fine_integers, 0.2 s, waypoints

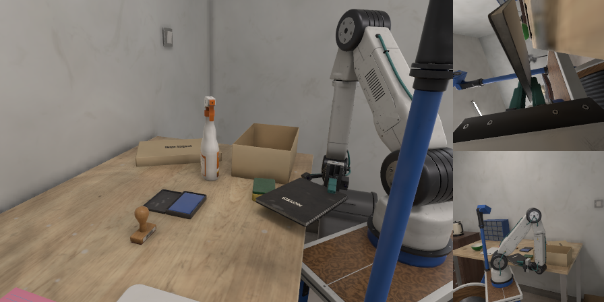R 397 71 37, -65 76 3, -1 3 -100, 13. Camera -82 641 402, 84 -43 -34, -45 -89 2
39681,7073,3681,-14700,-5564,5509,1284

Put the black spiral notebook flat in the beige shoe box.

40939,6740,8645,-14931,-5527,5305,31
